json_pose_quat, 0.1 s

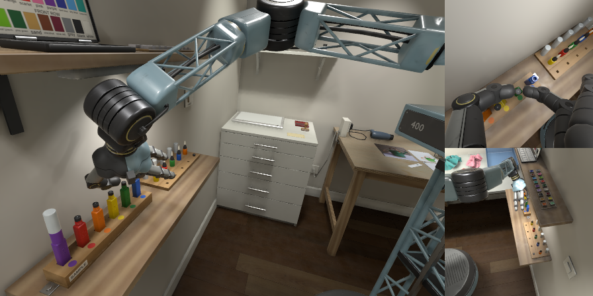R 880 -60 107, 28 -51 -81, -83 -56 7, 13, tips 0 -19 157, 30 122 160, 0 17 160, -30 120 161. Base. Camera 646 447 443, -3 -91 -41, -100 0 7
{"arm": {"position": [0.880, -0.060, 0.107], "rotation": [0.172, 0.846, -0.437, 0.252], "gripper": 0.013, "thumb": [0.000, -0.019, 0.157], "index": [0.030, 0.122, 0.160], "middle": [0.000, 0.017, 0.160], "ring": [-0.030, 0.120, 0.161]}, "base": [0.000, 0.000, 0.000]}

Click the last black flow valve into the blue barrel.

{"arm": {"position": [0.876, -0.058, 0.120], "rotation": [0.167, 0.849, -0.434, 0.251], "thumb": [0.000, -0.019, 0.158], "index": [0.030, 0.124, 0.158], "ring": [-0.030, 0.125, 0.157]}}
